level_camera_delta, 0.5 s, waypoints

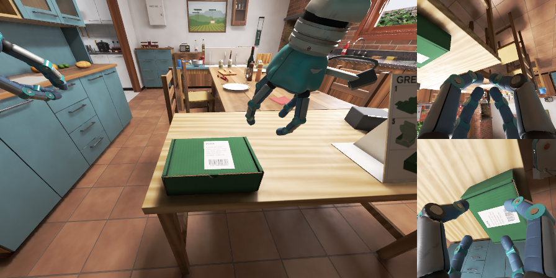R 126 127 268, -11 96 27, -92 0 -38, 67, tips 0 -40 123, 40 0 123, 0 40 123, -39 0 123. L -313 76 290, 28 76 59, -91 41 -9, 15, tips 0 14 123, 15 0 123, 0 -14 123, -15 0 123. Base. Head 3 35. Camera 1104, 0 57 82, 100 0 0

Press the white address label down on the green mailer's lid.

R570453487501536517499t500500500i500500500m500500500r500500499 L522418476470479495501t500499499i500500499m500500500r500500500 B500500500 E500500
